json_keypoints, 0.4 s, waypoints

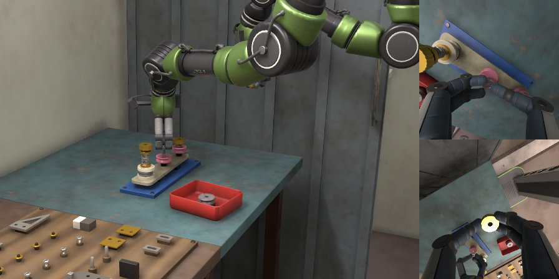R 408 -219 221, -16 7 -98, -91 38 17, 18, tips 0 -18 144, 12 16 145, -12 17 145. L 569 -29 77, 0 0 -100, 48 -88 0, 6, tips 0 11 129, 12 -12 131, -12 -12 131. Base. Camera -99 1277 560, 37 -88 -30, -92 -39 2
{"right": {"points": [427.3, -227.6, 338.7, 425.4, -226.7, 217.2, 390.9, -212.1, 223.9], "thumb": [0.0, -18.4, 143.7], "index": [11.5, 16.4, 144.5], "middle": [-11.5, 17.1, 144.5]}, "left": {"points": [568.8, -29.5, 196.9, 574.8, -40.8, 76.9, 562.4, -18.0, 77.0], "thumb": [0.0, 11.1, 128.8], "index": [11.5, -11.5, 131.0], "middle": [-11.5, -12.4, 130.7]}, "base": [0.0, 0.0, 0.000]}

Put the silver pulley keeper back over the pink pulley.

{"right": {"points": [426.9, -227.7, 339.0, 418.5, -223.9, 218.8, 397.2, -214.9, 222.8], "thumb": [0.0, 20.5, 118.7], "index": [11.5, -14.3, 127.7], "middle": [-11.5, -17.0, 125.4]}, "left": {"points": [568.6, -30.4, 187.5, 573.3, -39.1, 67.5, 563.7, -21.5, 67.5], "thumb": [0.0, 4.8, 125.3], "index": [11.5, -5.9, 128.1], "middle": [-11.5, -6.9, 127.8]}, "base": [-0.1, -0.1, 0.000]}
